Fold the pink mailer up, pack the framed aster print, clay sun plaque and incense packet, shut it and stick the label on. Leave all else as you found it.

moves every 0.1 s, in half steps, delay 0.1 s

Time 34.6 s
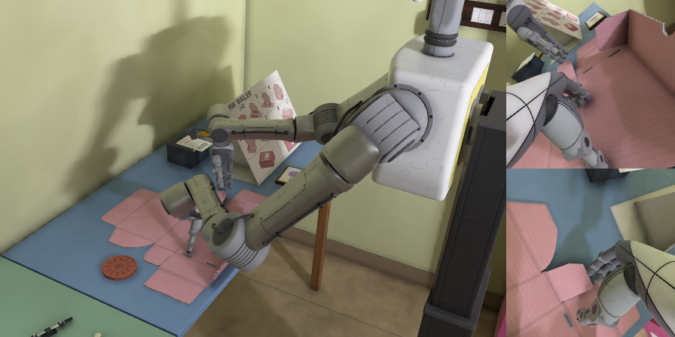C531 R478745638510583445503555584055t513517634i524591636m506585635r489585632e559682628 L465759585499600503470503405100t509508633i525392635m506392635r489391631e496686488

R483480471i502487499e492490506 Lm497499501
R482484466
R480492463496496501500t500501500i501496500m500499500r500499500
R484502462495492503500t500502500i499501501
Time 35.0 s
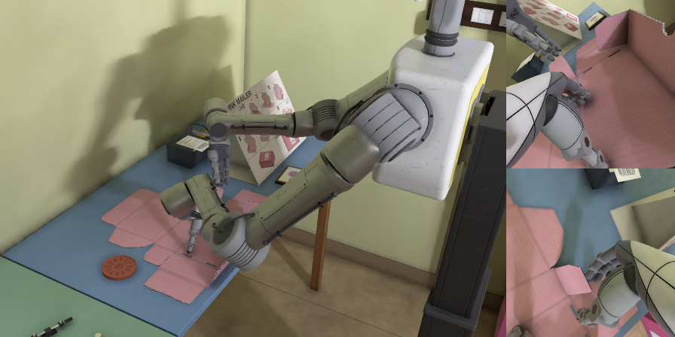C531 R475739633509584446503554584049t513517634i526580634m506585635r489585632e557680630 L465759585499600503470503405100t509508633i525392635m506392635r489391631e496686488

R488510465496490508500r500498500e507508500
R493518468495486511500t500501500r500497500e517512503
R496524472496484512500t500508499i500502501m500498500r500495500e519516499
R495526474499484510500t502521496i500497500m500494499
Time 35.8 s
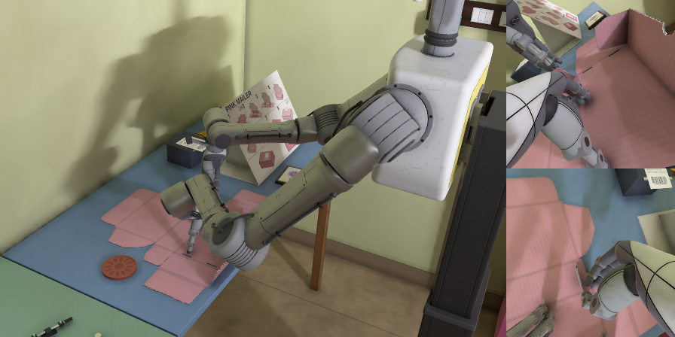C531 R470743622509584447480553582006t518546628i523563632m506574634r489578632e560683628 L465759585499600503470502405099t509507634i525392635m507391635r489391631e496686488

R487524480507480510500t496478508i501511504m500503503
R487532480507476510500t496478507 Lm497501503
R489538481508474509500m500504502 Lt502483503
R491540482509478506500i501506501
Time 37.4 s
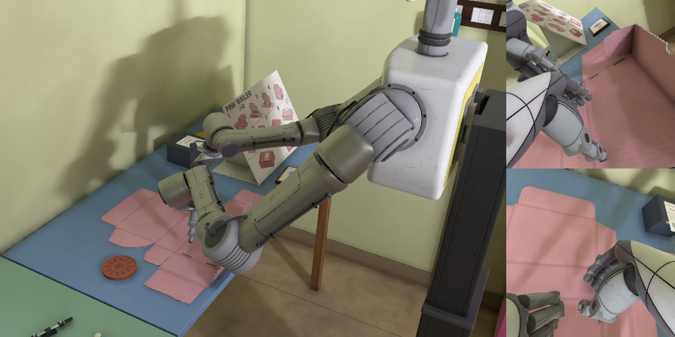C531 R467738614515592463443539573031t515528634i525575636m506574635r489574632e562684630 L465748585501600503470503405087t511494636i525392635m504389637r489391631e494684484

R520480494507464507500t498490500i500509500m500510500r500510500 L513426477502482499500t499505498i500505500m502504499r500505500
R517488493506464506500t498489500i500510500m500511500r500511500 L519452463502472499500t500499498i500507499m501507499r500508500e525518447
R517490496506464506500t498489500i500511500m500511500r500511500 L522474457504466499500t501493499i500509500m500509499r500510500
R517490496507464507500t498489500i500511500m500511500r500511500 L523488456504464499500t501492500i500504500m500510500r500505500
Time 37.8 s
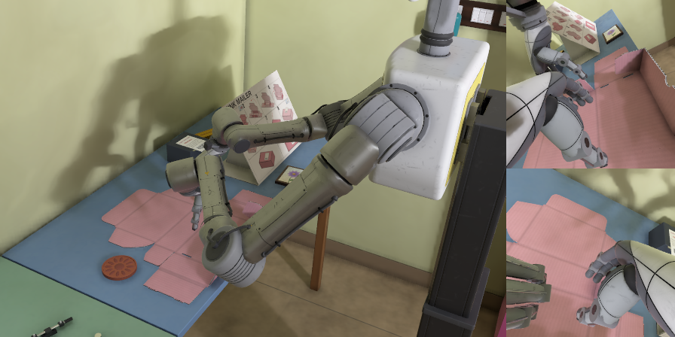C531 R470734613519594473424531557056t513515634i525587636m506587635r489588632e567683636 L468734579500600505485505401084t511498634i525400635m506395635r489398631e495684474

R518490495507464507500t498489500i500511500m500510500r500511499 L523494456503464501500t501497500i500505500m500505500r500505500
R518490495507464507500t498489500i500511500m500510500r500510499 L526494456503464501500t500498500m500505500r500504500
R518492495507466507500t498489500i500510500m500511500r500510500 L526494456503464501500i500501500m500501500
R517494493507466507500i500508500r500508500e514488529 L524494457503466501500t500492500i500504500m500503500
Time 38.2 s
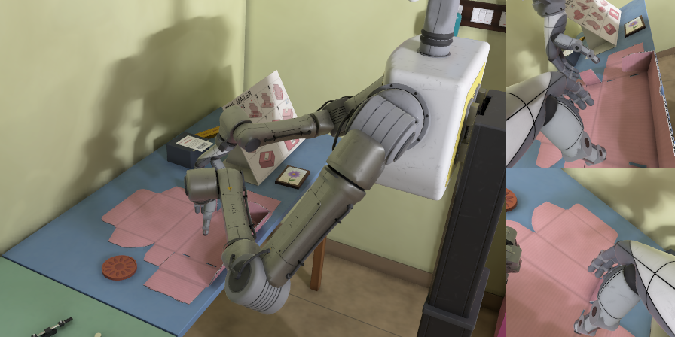C531 R474732613519597485409524535084t510501634i525602636m506601636r489602631e571682642 L473732570498600507512508401072t512493634i525406635m506403635r489405631e507691462

R516496492506464508500m500505500 L523494456504466502500t500499500i500501500
R516494492504464507500 L523494456504464502500t500498500i500502500
R518496491504464507500 L525494454503464501500t499503500i500499500m500502500
R515498490504464507500 L526494456501464502500
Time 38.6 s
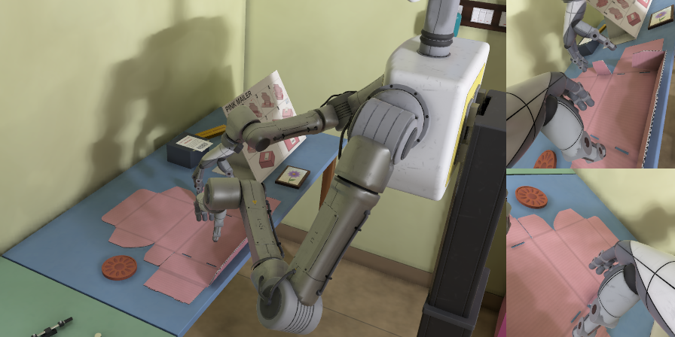C531 R477731611517598494402517510096t509495634i525608636m506607636r489608631e575680648 L477730560496599510537511408067t512489634i525408635m506405635r489406631e523699455

R513500487503464505500 L524496457501464502500
R512500485502464506500 L524496457503464501500
R511506483500464507500 L526496456503464501500
R510508479499464506500 L529500457501464502500
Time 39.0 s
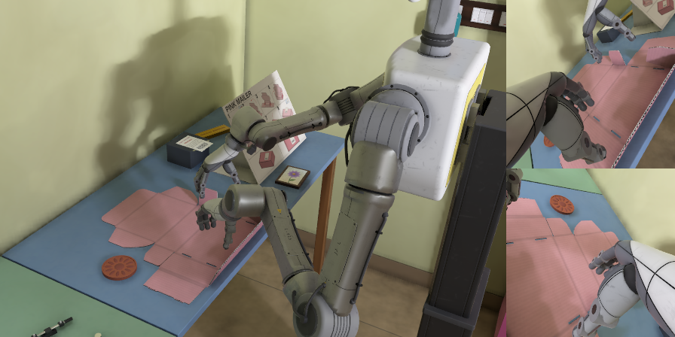C531 R479732609513599501402513483096t509495634i525608636m506607636r489608631e577677652 L482729551493599511560513421068t512491634i525407635m506406635r489406631e541704452

R508510476498464504500 L534506461501464502500
R506512472498464504500 L538512463503464501500
R506512472498464504500 L544520466503464501500
R506512472498464504500 L550526467501464502500
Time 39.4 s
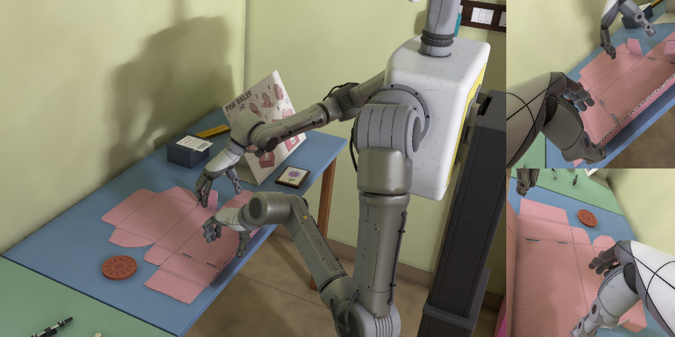C531 R480734603508600504410509456096t509495634i525608636m506607636r489608631e576675654 L489731542490599511579515441068t512491634i525407635m506406635r489406631e562707454

R505514475496464505500 L554530469501464502500e600490510
R505516475496464505500 L555530471503464501500e575482491
R504520473498464504500 L555532471503464501500e561480483
R504530473497466502500 L550530471503468501500e549482484
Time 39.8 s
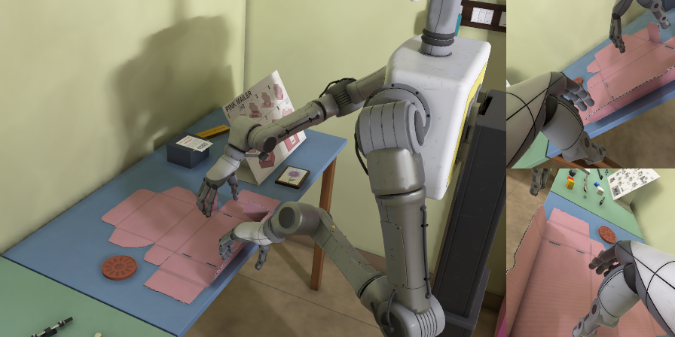C531 R481738598504600504426505433096t509495634i525608636m506607636r489608631e573671655 L500737536486599510592516465068t512491634i525407635m506406635r489406631e584705455

R503550479497474502500 L531518482501480502500e527490489
R503570486498482501500 L513506494
R503572493
R502564499
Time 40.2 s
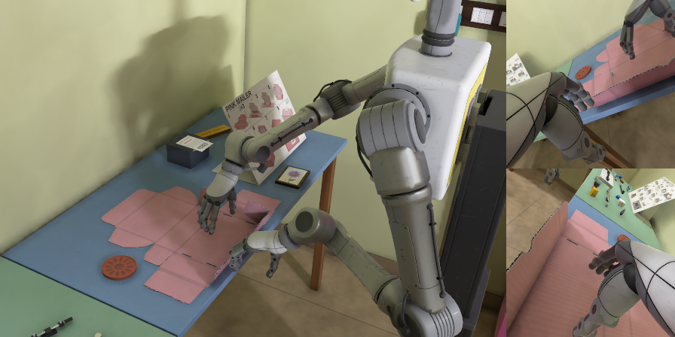C531 R481750594502600503439504421096t509495634i525608636m506608636r489608631e569672651 L506740533484598509596518477068t512491634i525407635m506406635r489406631e591703453

R503548501501500502500
R502532499
R504528499 L502500499
R506532501
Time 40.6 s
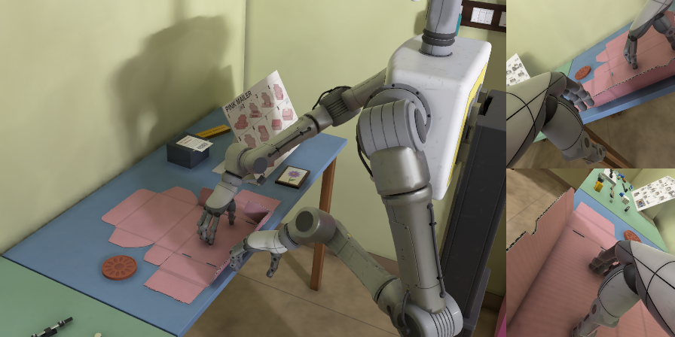C531 R481758594500600502439502421095t509495634i525608636m507606634r489608631e568675647 L506740533484598509596518476068t512491634i525407635m506406635r489406631e591702453

R506532501
Rm500503503
hold
Rm499505503
R507530503t500501499
Ri499501499m499506503
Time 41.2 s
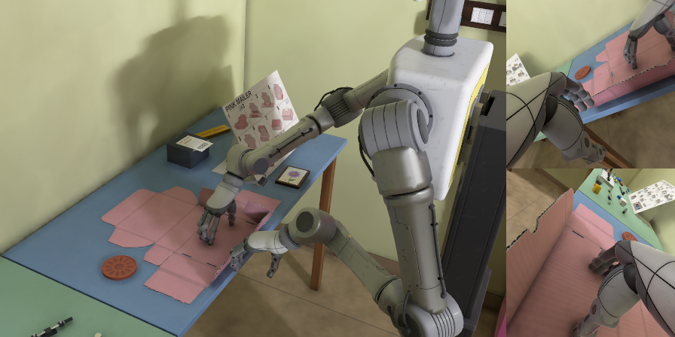C531 R481759593498600500439499421095t509494634i525607636m507605634r489608631e569676647 L506740533484598509596518476068t512491634i525407635m506406635r489406631e591703453

Rm499506503 L496500501
Rm499507503 L493502500
L494502499
Rt500502501m499508504
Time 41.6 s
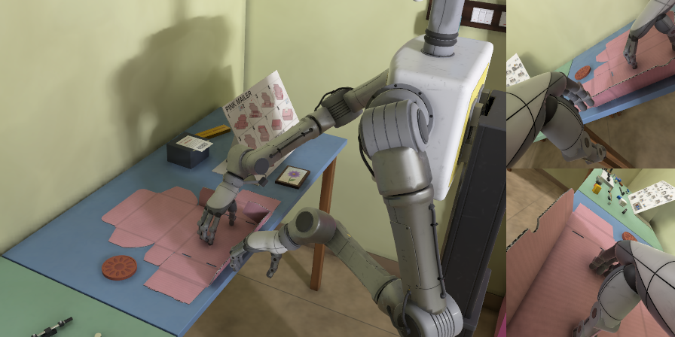C531 R481759594498600500439499421096t509494633i524608635m507605634r489608631e569676647 L506740533484598509596518476068t512491634i525407635m506406635r489406631e590703453

hold
Rm498509503
Ri501500501 L496510501
Rm498510502 L494534499
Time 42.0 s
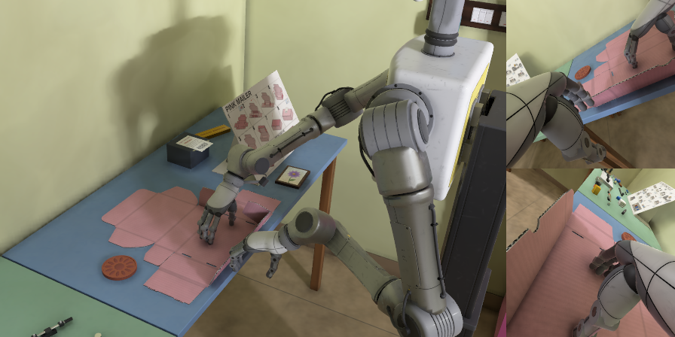C531 R481758594497600500439498421096t509495634i524608635m507605635r489608631e569676647 L506740533484598509596518476068t512491634i525407635m506406635r489406631e590703453

L493548500
Ri500499500m498511502 L494548502
L494544502
L496542501e496502501
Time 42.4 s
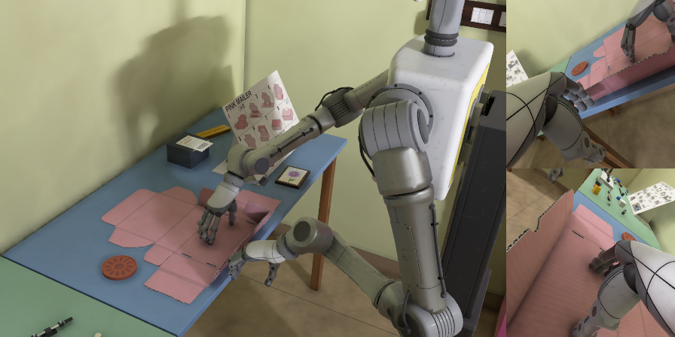C531 R481758594497600500439498421095t509495634i525608636m507605635r489608631e569676647 L505749533484598509596518476068t512491634i525407635m506406635r489406631e590703454

Rm498512502 L487532506502496499500e483506504
L470516516502492499500e461514514
Rm497512502 L455502523500486500500e445520522
L450492522500484500500e439520524
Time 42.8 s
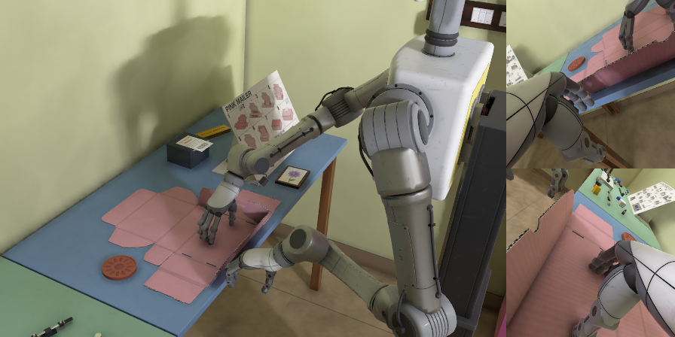C531 R481758594497600500439498421095t510495634i525607636m507606635r489608631e569676647 L502755535484598509596518479068t512491634i525407635m506406635r489406631e586705455

Rm497513501 L448488520500484500500e437518525
L450486522499484498500e436514526
L452488525499484498500e433512530
Rm497514501 L456490532500486500500i501498500e435510532
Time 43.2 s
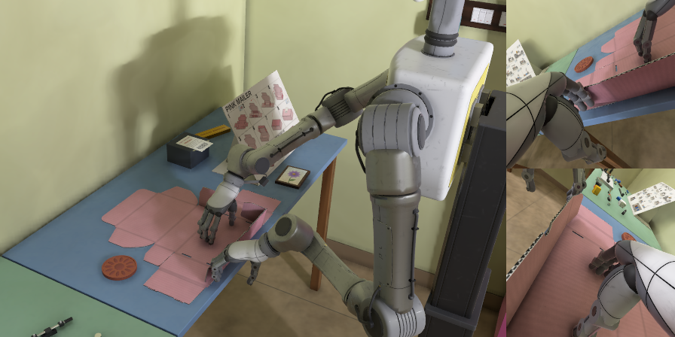C531 R481758594497600500439498420095t510495634i525607636m507606636r489608631e569676647 L492753539483598507598518491068t512491634i524408635m506407635r489406631e573708460

L463492542500488500500e437510535
L471492546500490500500e439506538
Rt500500501m497515500 L481494547t500498500i500501500m500503500r500503500e448504534
L490496543500504500500t500495500i500504500m500502500e467502527
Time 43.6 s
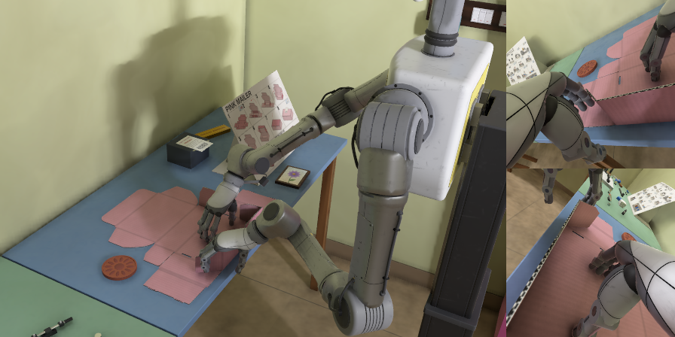C531 R481758594497600500439498420095t510495634i525607636m507606636r489608631e569676647 L484751548482598505598518501068t512491634i525407635m506407635r489406631e559710468

Rt500499500 L497498536499510498500t501483499i500510500m500505500r500504500e481502518
Rt499497499m498511500 L501498526499512498500t502468495i499518498m500509499r500503500
Rt499502500i500498500m499502500 L501498519501512497500t502468493i499519497m500512498r500505500
Rt500508501i499494501m500499500 L502500513501514497500t498510501i501496500m500502500
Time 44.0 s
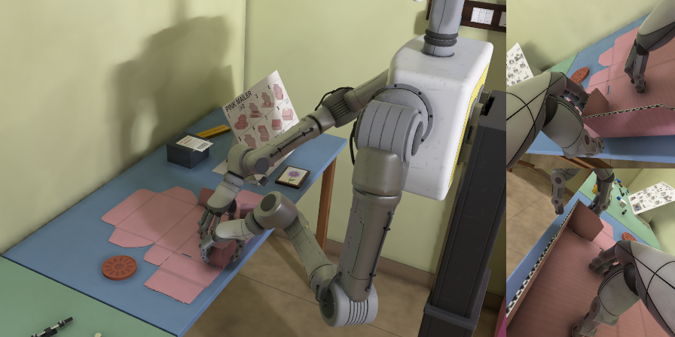C531 R481758594497600500439498420095t510496635i525607636m507606635r489608631e569676647 L483750555482598505598518497051t514480634i524415635m506411635r489410631e554711472

Rt500510501m500499501 L501498512501516497500i501492501m500500501r500505500
Rt500508501i500496501m500500502 L502498511501514497500t496521502i502490501
Rt500506501i499498501 L502500511501514497500t499503500i501499501m500503500r500505500
Rt500504501m500501502 L501500509501514497500t501497500i501502501m500503500r500503500
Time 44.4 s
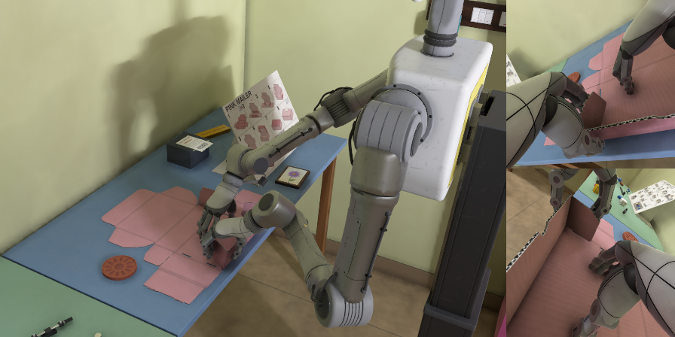C531 R481759594498600500439499421095t509495634i525606636m507605634r489608631e569676647 L484750558485599507598516487048t513481634i525416635m506416635r489415631e551710471

Ri499499500 L502500506501514497500t501494500i500499500
Rt500502501 L503500505501514497500t501495500i500499499m500503500r500503500
Rt500502500 L505500504499514498500t501496500m500504500r500505500
Ri499500500m499502502 L506500506499514498500t500501500m500504500r500505500
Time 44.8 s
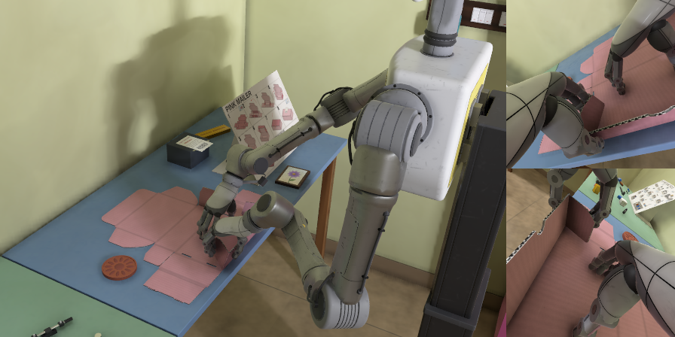C531 R481759594498600500439499421095t509495634i525606636m507605634r489608631e569676647 L485750560488599508596514476046t514479634i525415635m506420635r489419631e549709469

Rt500501500 L505500504501512497500m500504500r500505500
L505500504501512497500t500501500m500501500r500501500
L505502504500514500500t501483497i499508500m500503499r500499500
L505502504500514500500t503466490i498518497m500507497
